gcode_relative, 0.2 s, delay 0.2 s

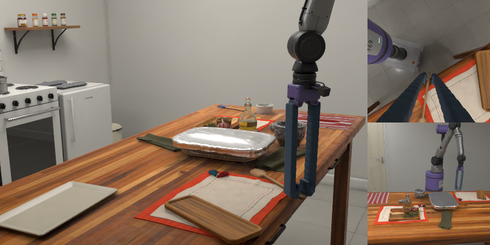R 468 -94 35, 0 0 -100, 99 13 0, 22. Camera 1117 1059 532, -25 -94 -22, -97 26 -2

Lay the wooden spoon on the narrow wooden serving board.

G91 G1 X-10.9 Y-4.9 Z-1.5 A0.1 B0.1 C2.9 S18.9
